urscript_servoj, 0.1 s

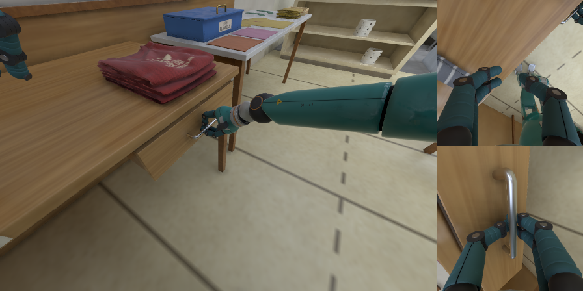R joints 53 20 -65 48 -77 17 -52, 594 6 694, 47 64 -61, -37 -48 -80, 0, tips 0 -2 143, 12 2 144, -12 2 145. L joints 90 76 -82 114 -82 79 -34, 410 260 970, -1 -1 -100, 0 -100 1, 28, tips 0 23 146, 12 -22 147, -12 -22 147. Torso joints 487. Base. Head -5 48. Camera 187 -7 1043, 67 -6 -74, -9 -100 0
servoj([0.9304, 0.3558, -1.1365, 0.8415, -1.3509, 0.2996, -0.9071]) # right
rq_move(255) # right
set_thumb([0.000, -0.002, 0.143]) # right
set_index([0.012, 0.002, 0.144]) # right
set_middle([-0.012, 0.002, 0.145]) # right
servoj([1.5705, 1.3335, -1.4362, 1.9848, -1.4306, 1.3809, -0.6009]) # left
rq_move(198) # left
set_thumb([0.000, 0.023, 0.146]) # left
set_index([0.012, -0.022, 0.147]) # left
set_middle([-0.012, -0.022, 0.147]) # left
set_torso([0.487])
set_base([0.000, 0.000, 0.0000])
set_head([-0.0880, 0.8383])

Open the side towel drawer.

servoj([0.9196, 0.4059, -1.1721, 0.9129, -1.3748, 0.2754, -0.8486]) # right
set_thumb([0.000, 0.018, 0.130]) # right
set_index([0.012, -0.013, 0.136]) # right
set_middle([-0.012, -0.013, 0.136]) # right
set_thumb([0.000, 0.024, 0.146]) # left
set_base([0.000, 0.000, 0.0002])
